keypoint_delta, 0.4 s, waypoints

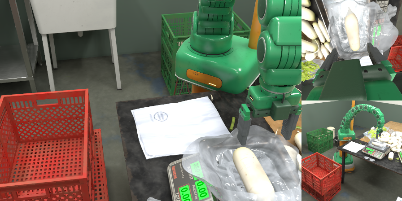R 252 528 587, 0 100 -1, -99 0 -16, 94. Camera 1539, 0 59 81, 100 1 0

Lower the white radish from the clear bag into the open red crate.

R499515499500499500500500500
